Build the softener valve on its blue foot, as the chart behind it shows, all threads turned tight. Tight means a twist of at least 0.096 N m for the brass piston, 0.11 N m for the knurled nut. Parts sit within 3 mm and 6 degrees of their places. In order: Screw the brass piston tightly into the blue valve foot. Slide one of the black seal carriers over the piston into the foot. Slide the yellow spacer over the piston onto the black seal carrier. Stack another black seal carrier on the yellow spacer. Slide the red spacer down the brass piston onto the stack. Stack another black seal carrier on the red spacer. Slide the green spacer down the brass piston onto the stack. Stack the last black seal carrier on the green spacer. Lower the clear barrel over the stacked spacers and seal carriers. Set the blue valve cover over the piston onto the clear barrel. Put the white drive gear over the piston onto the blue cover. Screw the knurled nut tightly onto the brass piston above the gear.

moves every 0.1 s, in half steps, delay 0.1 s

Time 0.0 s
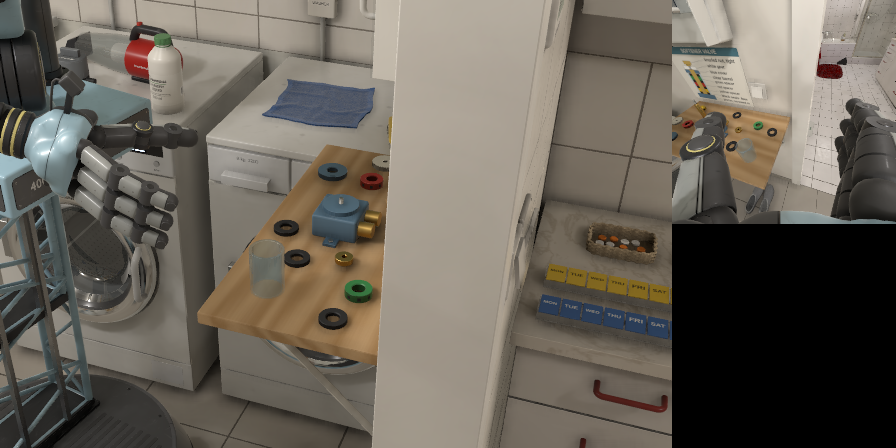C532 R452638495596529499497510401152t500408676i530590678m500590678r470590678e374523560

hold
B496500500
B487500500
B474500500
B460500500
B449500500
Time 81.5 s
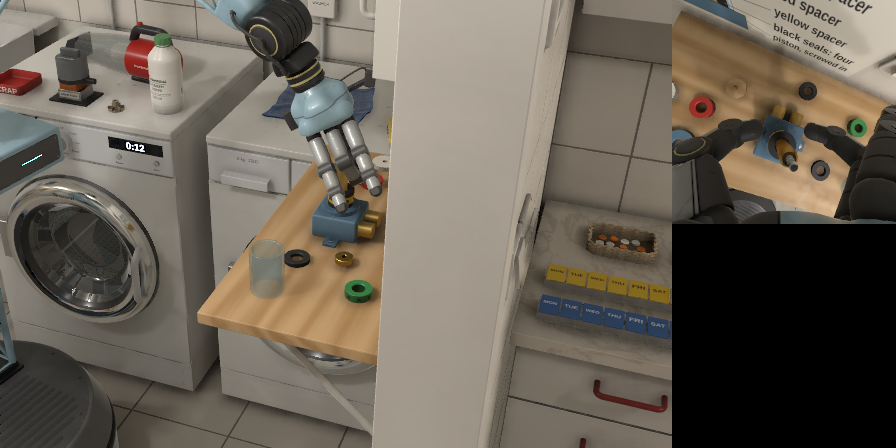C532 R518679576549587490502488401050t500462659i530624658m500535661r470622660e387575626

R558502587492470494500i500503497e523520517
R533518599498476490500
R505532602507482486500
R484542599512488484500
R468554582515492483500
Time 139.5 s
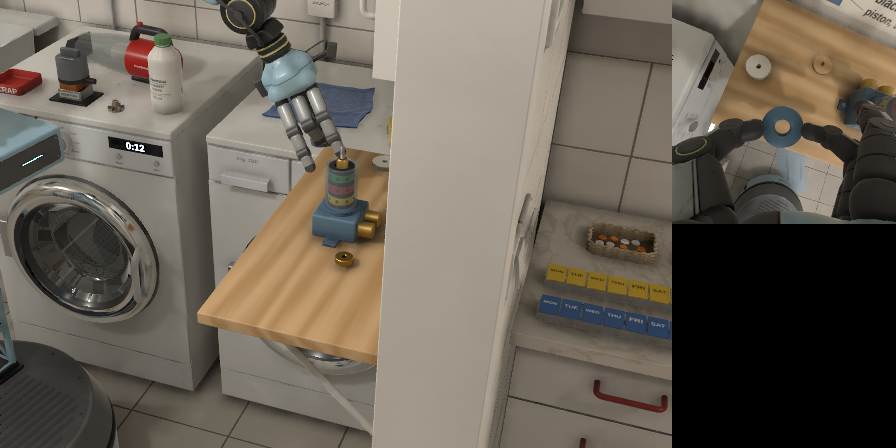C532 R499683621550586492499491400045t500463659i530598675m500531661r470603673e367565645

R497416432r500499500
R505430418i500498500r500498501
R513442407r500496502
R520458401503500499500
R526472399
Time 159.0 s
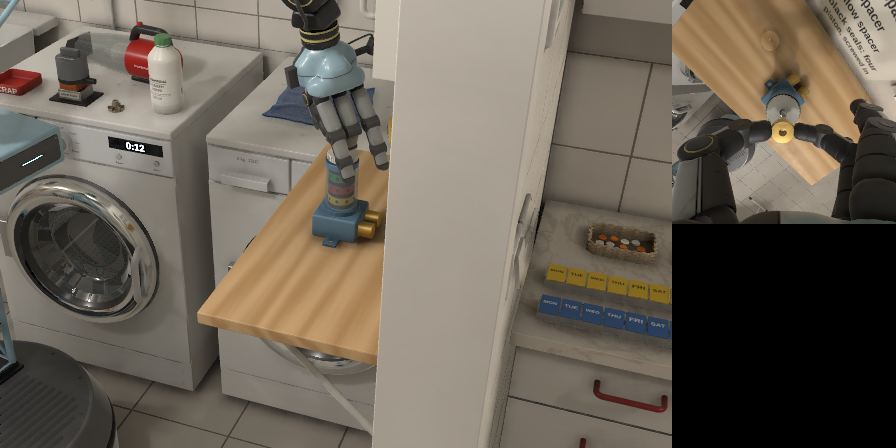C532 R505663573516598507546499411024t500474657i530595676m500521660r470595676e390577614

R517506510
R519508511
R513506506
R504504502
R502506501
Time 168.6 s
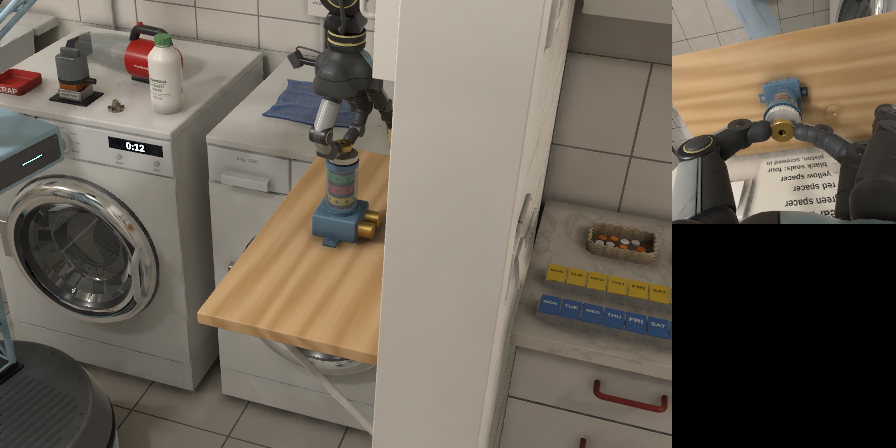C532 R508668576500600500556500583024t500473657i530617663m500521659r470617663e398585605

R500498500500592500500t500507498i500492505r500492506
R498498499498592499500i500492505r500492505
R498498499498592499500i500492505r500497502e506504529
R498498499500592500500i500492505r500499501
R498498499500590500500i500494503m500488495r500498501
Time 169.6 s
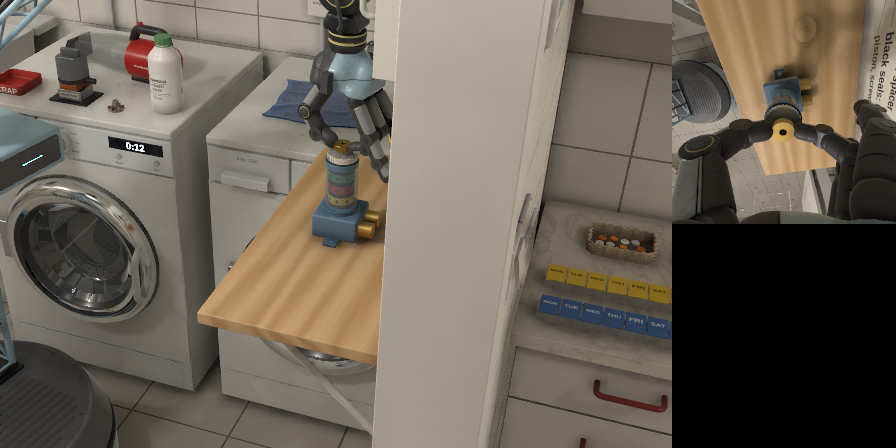C532 R508668575500600500580500440024t500474658i530598675m500521660r470601674e401588616

R497500501500592500500
R497500501500592500500
R496500500500592500500
R495498502500592500500
R496500503500592500500
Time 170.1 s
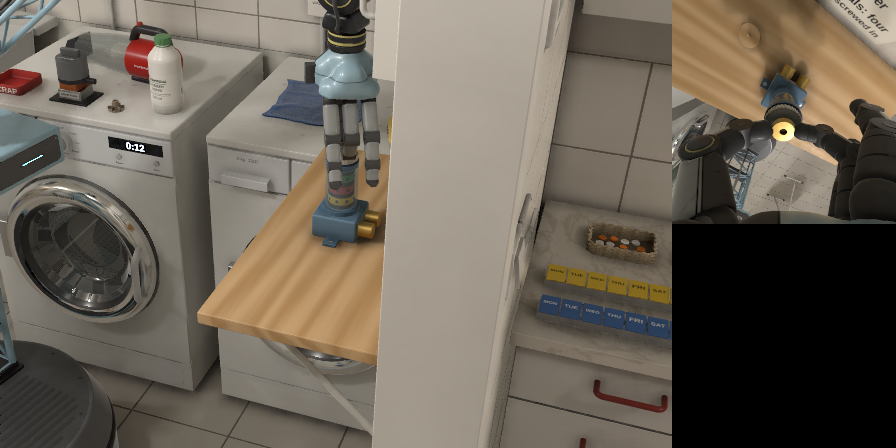C532 R508668574500600500509500400024t500475658i530594676m500522660r470603673e403590622

R496500503498592499500
R496500503498592499500e510512529
R496500503500592500500
R496500503500592500500
R496500503500592500500
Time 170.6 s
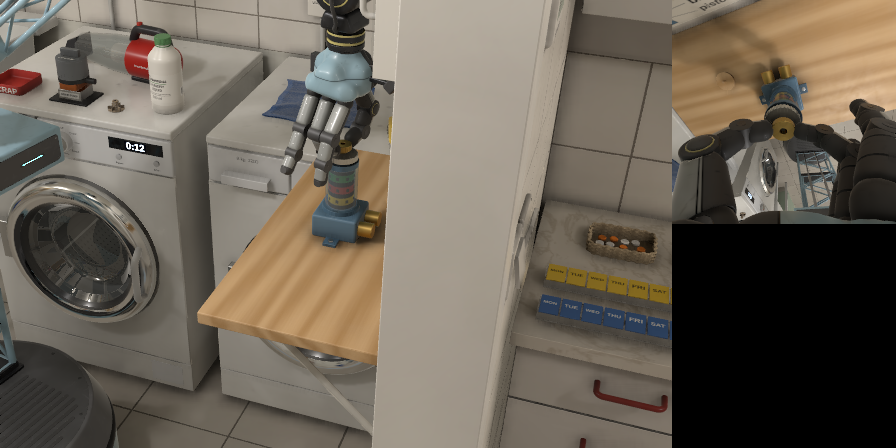C532 R508668574500600500433500426024t500474658i530594676m500521660r470603673e406593628

R498500504498590499500
R498500504500590500500e512518526
R498500504500592500500
R499500502500584500500
R499500502500572500500
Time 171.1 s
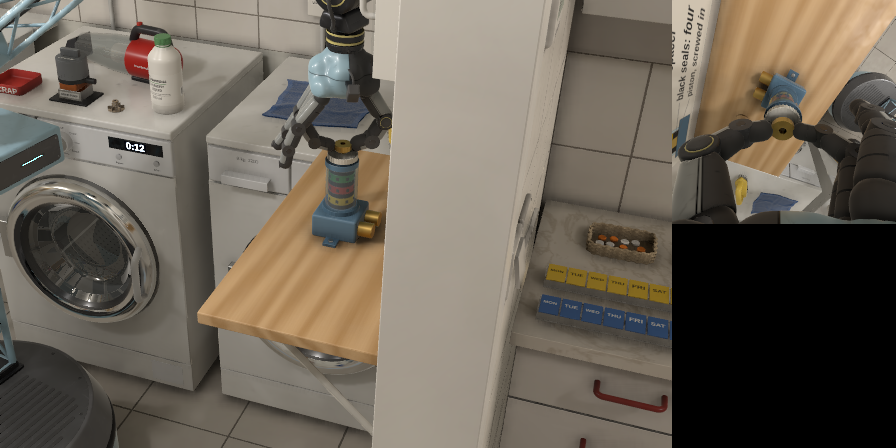C532 R507668574500600500400500499024t500474658i530594676m500521660r470603673e408597634

R499500502500546500500
R499500502500520500500
hold
hold
Rt500504498m500492496r500503498
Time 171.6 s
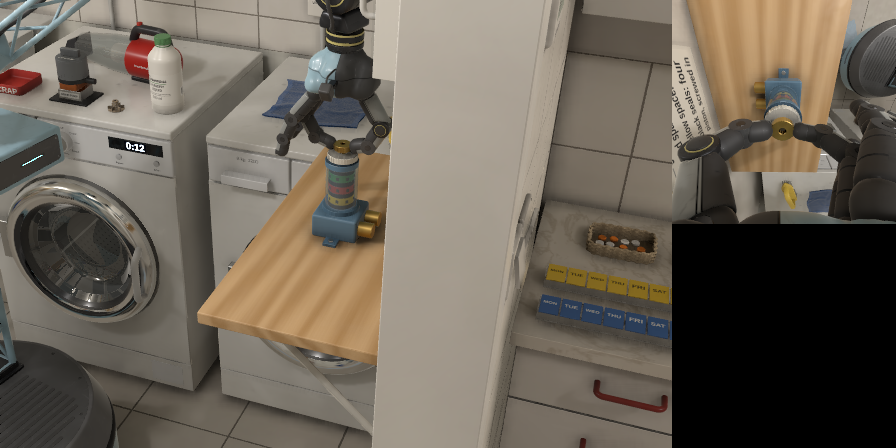C532 R507668575500600500406500535024t500474658i530594676m500521660r470603673e409598636

Rt500501499m500498499r500501500
Rt500499500m500501500
hold
Rt500499500m500501500r500500501
Rm500501500r500498501
Rt500496500i500504498m500504500r500501500
Rt500494500i500514493m500507500r500510494
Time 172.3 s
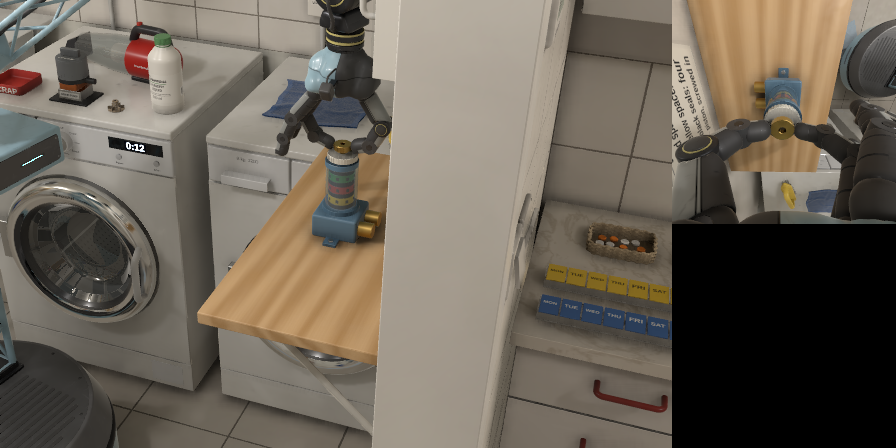C532 R507668575500600500406500534028t500471658i530594676m500523661r470602674e409598636

Ri500517491r500514490
Rt500498500i500520488r500514490
Rt500501500i500514491r500509492
Rt500502500i500511491r500507494
Ri500507494r500505496
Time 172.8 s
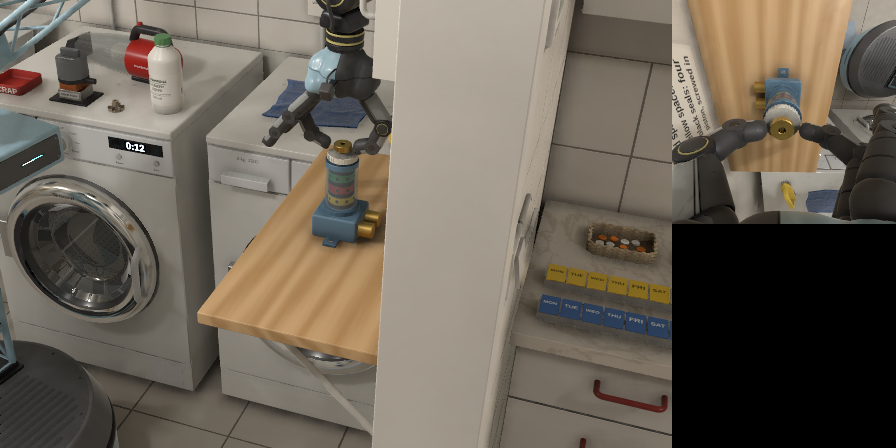C532 R507668575500600500406500534039t500467658i530618662m500529661r470616665e409598636

Rr500506495
R500498500500494500500r500505496
R500500500500470500500i500502499r500505496
R498500499500446500500r500505496
R498500499500426500500r500505496
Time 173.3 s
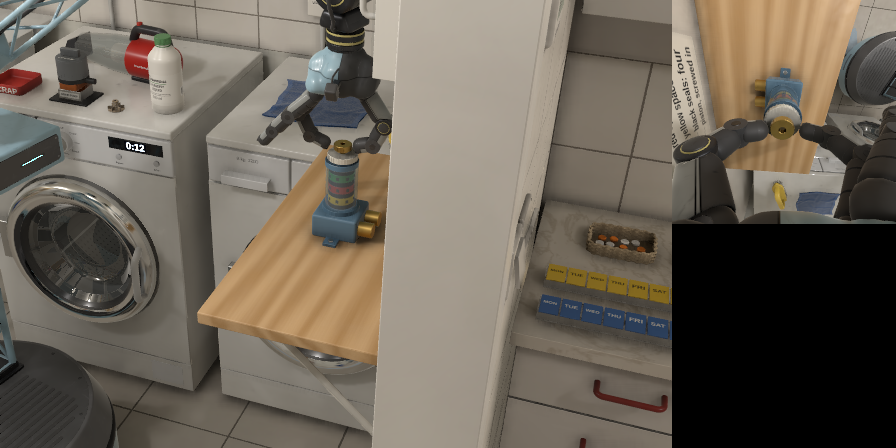C532 R507668575500600500402500521038t500468658i530625657m500529661r470620661e409598635

R500498500500414500500e492488485
R500498500500408500500r500502498
R501500498500408500500r500502498
R499500497500410500500
R500498500500410500500r500503497
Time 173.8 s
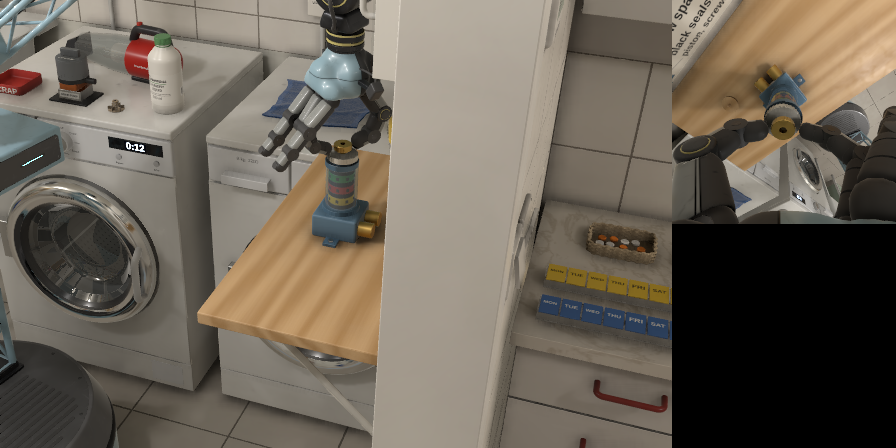C532 R507668575500600500416500446038t500468658i530625657m500529661r470622659e407594631

R500500500500410500500
R500500500500410500500
R501498498500410500500e492490483
R500498500502410501500
R500500500502410501500
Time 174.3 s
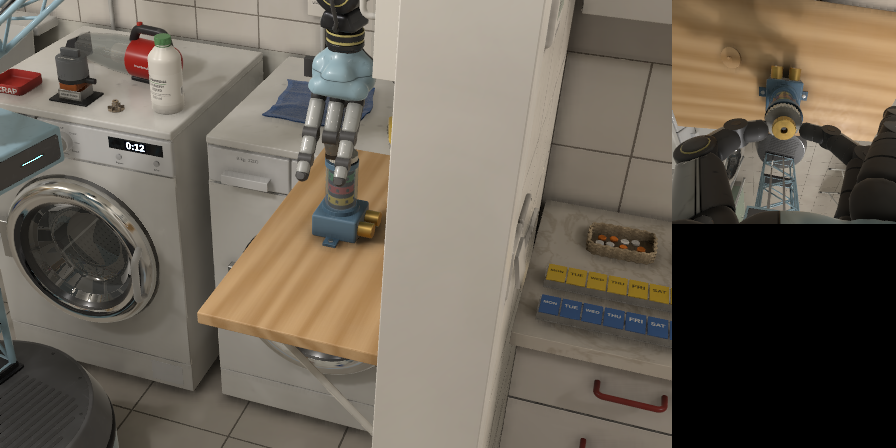C532 R508668575500600500482500402038t500468658i530625657m500529661r470622659e404591625

R501500498500410500500
R500498500500408500500
R499500502500408500500
R500500500500410500500
R500500500502410501500e495494482
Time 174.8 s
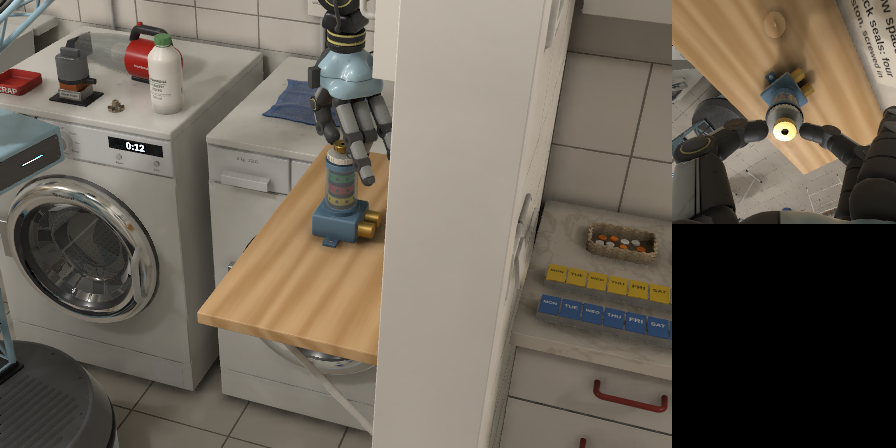C532 R508668575500600500560500420038t500468658i530625657m500529661r470622659e402588619

R502498501502410501500
R500500500500410500500
R500498500500410500500
R498498499500410500500
R500502500502410501500
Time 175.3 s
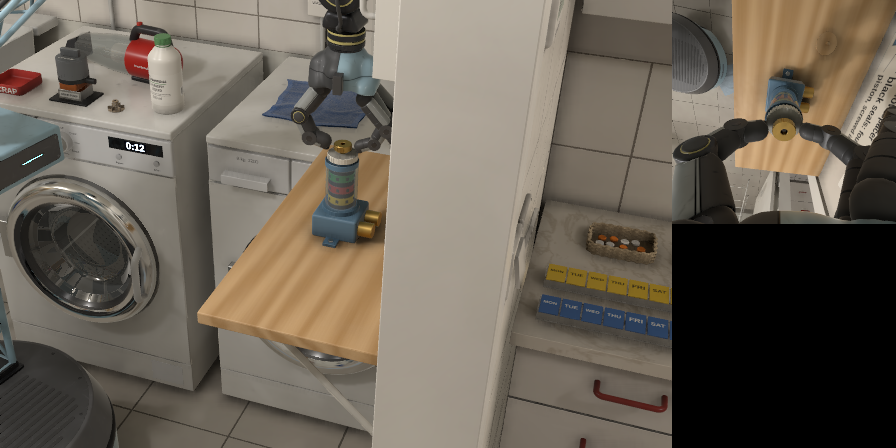C532 R508668575500600500600500497038t500468658i530625657m500529661r470622659e399586612

R500502500502410501500
R500500500500408500500
R499498502500408500500
R498498499500412500500e494498484
R498500499500420500500
